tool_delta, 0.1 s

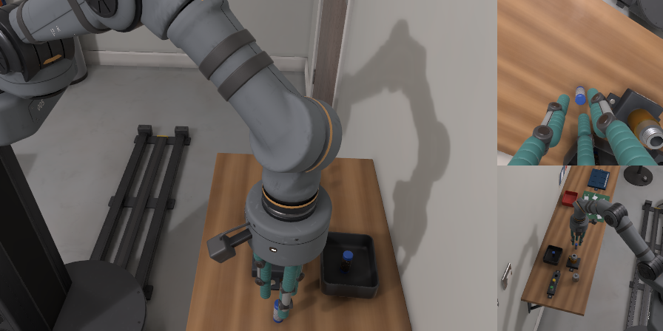R 48 571 361, 0 100 1, -93 0 38, 30. Camera 637, 0 66 75, 100 0 0

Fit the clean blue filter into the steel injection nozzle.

R500500518500500500500
